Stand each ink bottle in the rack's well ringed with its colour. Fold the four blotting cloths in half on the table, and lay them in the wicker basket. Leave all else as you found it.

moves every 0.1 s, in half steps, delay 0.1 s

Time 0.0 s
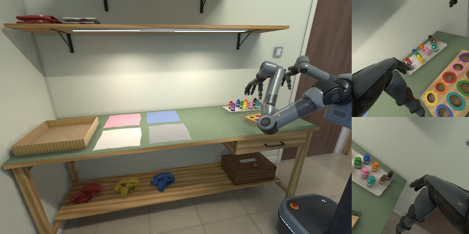C521 R716572599499600500483500599096t517487622i529606624m506607625r482607621e796567546 L635577546500600500518500402096t517513622i529394623m506393625r482393621e624599468

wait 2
Lr501511501
Lr504542495
Lr505562468
Lr503550450
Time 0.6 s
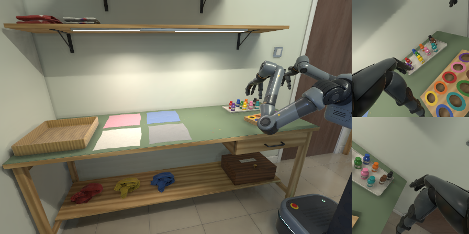C521 R716572599499600500483500599096t517487622i529606624m506607625r482607621e796567546 L635577546500600500518500402096t517513622i529394623m506393625r486439612e624599468

Lr501522458
hold
Lr500501493
Lm500501500r500499495
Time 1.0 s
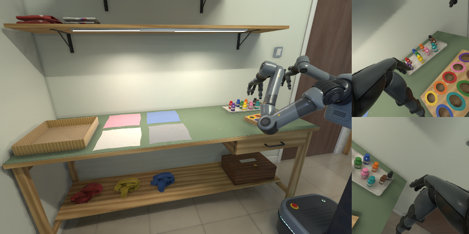C521 R716572599499600500483500599096t517487622i529606624m506607625r482607621e796567546 L635577546500600500518500402096t517513622i529394623m506393625r487461570e624599468

R503500499 L498500504t500494502i499506501m500506500
R508500497 L498500510500502500500t500489502i499511501m500512500e491490496
R519500495 L496502520500504500500t500488501i499511500m500512500e480480491
R529500493 L491502531500506500500t500488500i499512500m500512500e473470493
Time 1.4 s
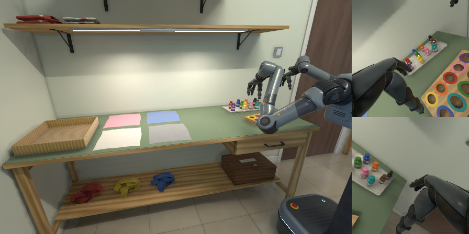C521 R718573598499600500483500599096t517487622i529606623m506607625r482607621e798568546 L635578548500600499517499401081t517503624i528405625m506404625r487460567e622597468

R543500490 L485504546500510500500t500490500i499512500m500512500e470462498
R555498488 L481504559500512500500t500489500i499513500m500512500e479466513
R565500484 L479506571503514499500t500498500i500501500m500501500e490474528
R573500481 L477506579503516499500t500487499i500504500m500504499r500500499e498480540
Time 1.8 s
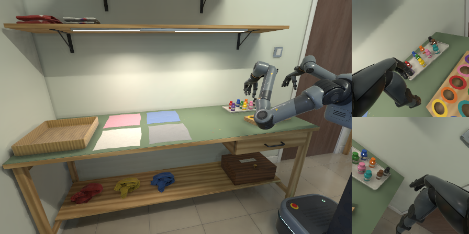C521 R729572595499600501483499599096t517487622i529606623m506607625r482607621e807570543 L631579560500600499508499400057t517491624i527418625m506417625r487460567e618589471

R578500481 L475506580503516499500t500499500m500503500r500501500
R579500482 L474506582503516499500t500496500i500505500m500505500r500500501
R580500480 L476508583502516501500t500495500m500502500r500500501
R580500480 L475508585502518501500t501479497i499509499m500508498r500499498
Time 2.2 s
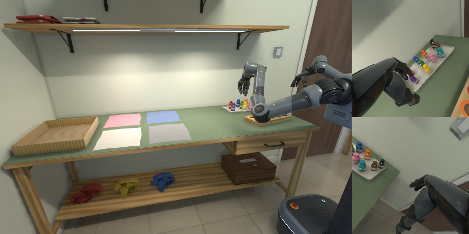C521 R746573591499600501483499599096t517487622i529606623m506607625r482607621e821573535 L625581578500600499496499400048t517485624i526421625m506420624r487460567e618584482

R580500480 L476512583503516499500t500499500i500501500m500502500r500500499
R579500482498500499500 L476520581504514500500i500498500
R575500482 L482536568504512502500r500500501
R566500482 L488550549502508501500r500500501
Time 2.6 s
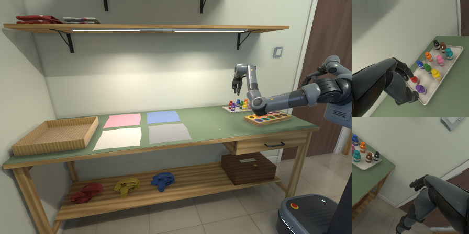C521 R763573587499600500483499598096t517487622i529606623m506607625r482607621e834575525 L620586594500600499485499401044t517483624i526422624m506422624r487460566e622579493

R554498486 L492554529502504501500
R544498488 L497550516
R532500492 L499538508
R521500496 L500524504
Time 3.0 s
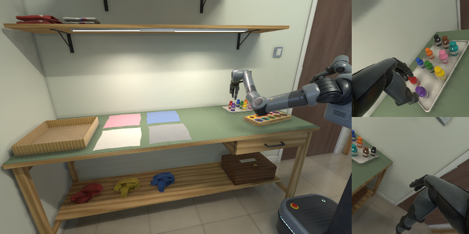C521 R773573585499600500483500598096t517487622i529606623m506607625r482607621e839576518 L619596599500600499483499401045t517484624i526422624m506422624r487460567e624581494

R512500498 L501512503
L500506500
hold
hold
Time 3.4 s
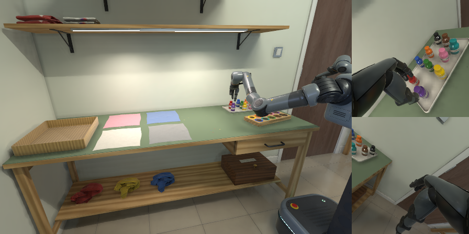C521 R774573585500600500483500598096t517487622i529606623m506607625r482607621e840577517 L618598599500600500483500401045t517484624i526422624m506422624r487460567e624582494

hold
L501504498
L501510498
L498520499
L498528499
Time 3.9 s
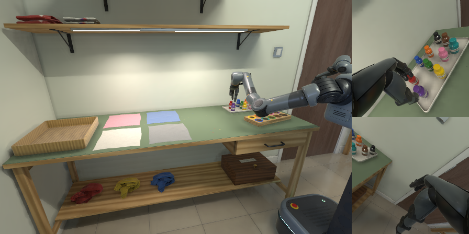C521 R774573585500600500483500599096t517487622i529606623m506607625r482607621e840577517 L619599599500600500483500401045t517484624i526422624m506422624r487460567e624583493

L498534499
L499532497501500498500
L499524497
L498514499
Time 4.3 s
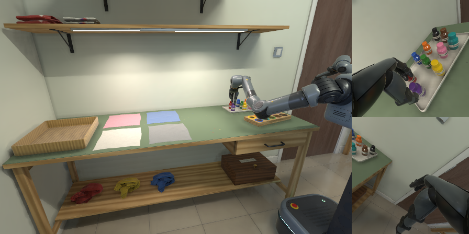C521 R774573585500600500483500599096t517487622i529606623m506607625r482607621e840577517 L618606598501600500483500401045t517484624i526422624m506422624r487460567e625586491

hold
hold
hold
Lt500494500i500505500m500505500
hold
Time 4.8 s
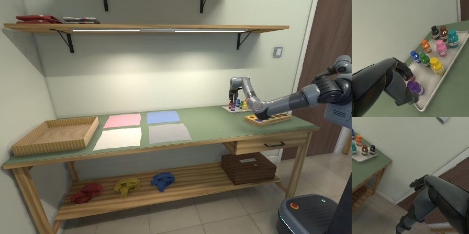C521 R774573585500600500483500599096t517487622i529606623m506607625r482607621e840577517 L618607598501600500483500401045t517484624i526422624m506422624r487460567e625586491

Lt500495500i500505500m500505500
Lt500495500i500504500m500505500
Li500504500m500505500
Lt500496500i500504500m500505500
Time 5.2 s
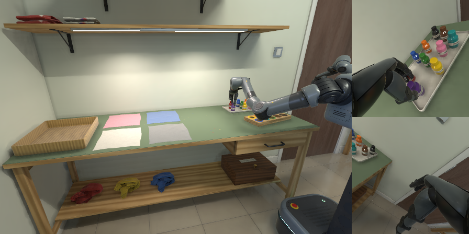C521 R774573585500600500483500599096t517487622i529606623m506607625r482607621e840577517 L618607598501600500483500401031t517477624i526429624m506430624r487460567e625586491

Lt500495500i500504500m500505500
Lt500495500i500504500m500505500
Lt500495500i500504500m500505500
Lt500495500i500504500m500505500
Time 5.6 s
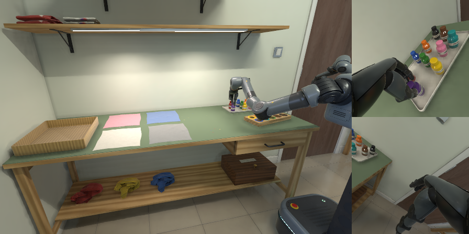C521 R774573585500600500483500599096t517487622i529606623m506607625r482607621e840577517 L618607598501600500483500401020t517471624i525434624m506436624r487460567e625586491

Lt500500499i500504500m500499500
Lt500500499i500504500
Li500505500m500500499
Lt500496499i500501499m500502499
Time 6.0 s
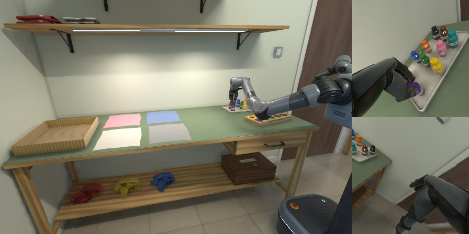C521 R774573585500600500483500599096t517487622i529606623m506607625r482607621e840577517 L618607598500600500483500401018t517471623i525438625m506436625r487460567e625586491

Lt501491498i500502499m500504499r500500498
Lt501490498m500504499r500500497
Lt501490498i500504499m500505499r500500497
L500496500t501488497i500506498m500507498r500500497
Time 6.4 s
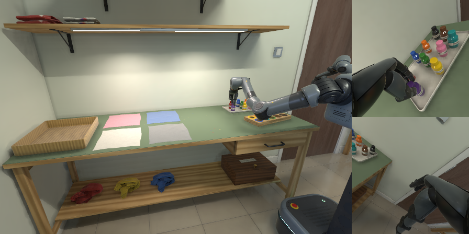C521 R774573585500600500483500599096t517487622i529606623m506607625r482607621e840577517 L618607598501600500483500401015t517469623i525438624m506437624r487460564e625586491

L500490500r500500497
L501478498m500507497r500500497
L501462498r500500497
L503444499
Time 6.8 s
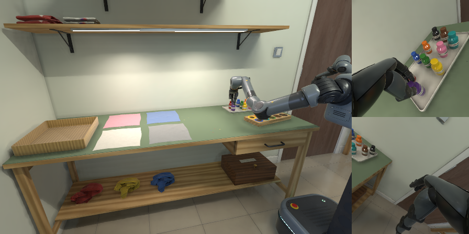C521 R774573585500600500483500599096t517487622i529606623m506607625r482607621e840577517 L618604598501600500483500401014t517469623i525439624m506437624r487460561e624584492

L503428499t501486496i500506498m500508497r500499497
L517424492499506502500t501485495i499507498
L537426483499512502500t501483495i499508498m500509497
L562444472500516500500m500509496r500499499
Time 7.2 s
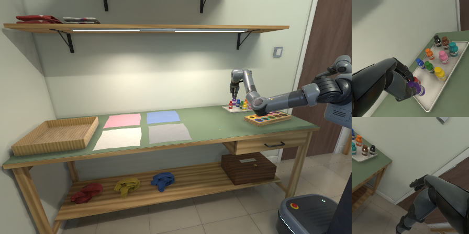C521 R774573585500600500483500599096t517487622i529606623m506607625r482607621e840577517 L621589597500600500480500402014t517468623i525439624m506437624r487459558e623579495

L581470463500522500500m500510496
L589494459498526499500r500499499
L593500459498526499500
L593502459498526499500
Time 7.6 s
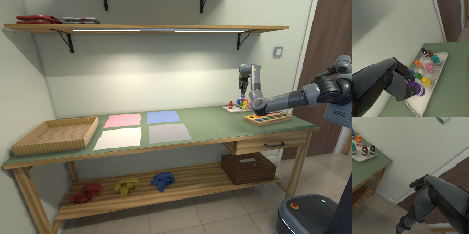C521 R774573585500600500483500599096t517487622i529606623m506607625r482607621e840577517 L638583590500600500465500406014t517468623i525439624m506437625r486457556e623583492

L594502457500526500500
L594504457500528500500
L593502459498526499500
L593502459498526499500
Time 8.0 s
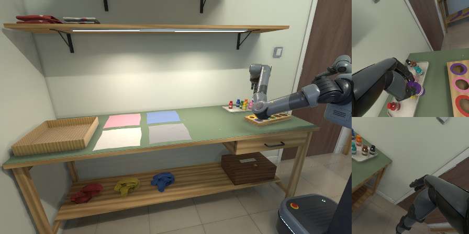C521 R774573585500600500483500599096t517487622i529606623m506607625r482607621e840577517 L658584581499600501447500415014t517468623i525439624m506437625r486457556e625587491

L593502459498526499500
L591504458498526499500
L591506458500526500500
L580518464500522500500
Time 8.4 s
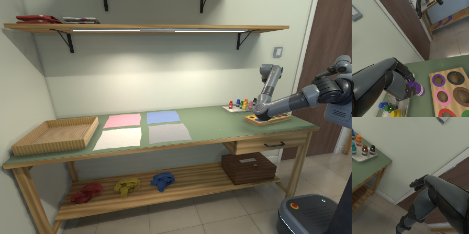C521 R774573585500600500483500599096t517487622i529606623m506607625r482607621e840577517 L679584573499600500432500427014t517468623i525439624m506437625r486457556e629589493

L563538475498518499500
L540552482499512497500
L519552491501506498500
L506542496
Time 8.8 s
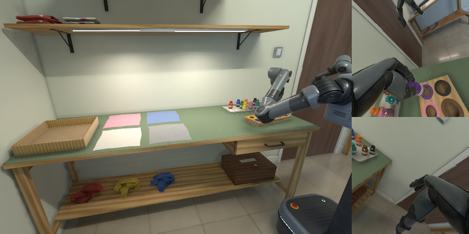C521 R774573585500600500483500599096t517487622i529606623m506607625r482607621e840577517 L691593568500600500424500435013t517468623i525439624m506437625r486457556e631594491

L500526500
L500514500
hold
hold
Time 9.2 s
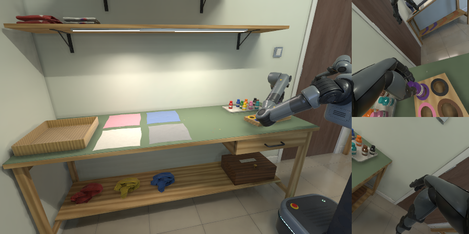C521 R774573585500600500483500599096t517487622i529606623m506607625r482607621e840577517 L691598568500600500423500436013t517468623i525439624m506437625r486457556e631596489

hold
L500500500
L501504503
L501506503
L501506503
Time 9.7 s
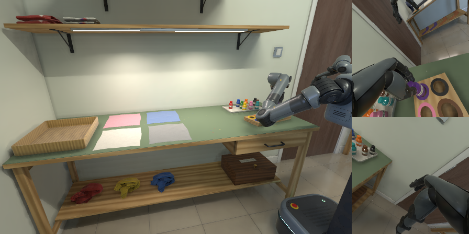C521 R774573585500600500483500599096t517487622i529606623m506607625r482607621e840577517 L691599568500600500424500436013t517468623i525439624m506437625r486457556e631596489

L500508500
L500508500
L500508500
L500510500
